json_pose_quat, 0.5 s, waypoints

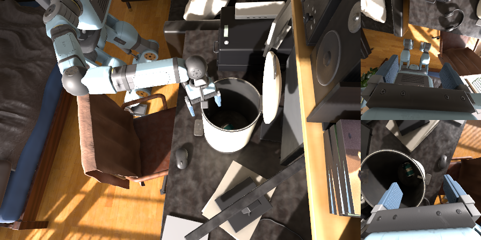R 696 -633 427, 16 -36 -92, -90 -43 1, 94. L 511 0 649, 0 0 -100, 0 -100 0, 94. Camera 754 -1020 1237, -16 37 -92, 99 11 -13
{"right": {"position": [0.696, -0.633, 0.427], "rotation": [0.114, 0.830, -0.520, 0.167], "gripper": 0.094}, "left": {"position": [0.511, 0.000, 0.649], "rotation": [0.000, 1.000, 0.000, 0.000], "gripper": 0.094}}

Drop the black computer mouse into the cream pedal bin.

{"right": {"position": [0.617, -0.680, 0.349], "rotation": [0.107, 0.798, -0.580, 0.123]}}
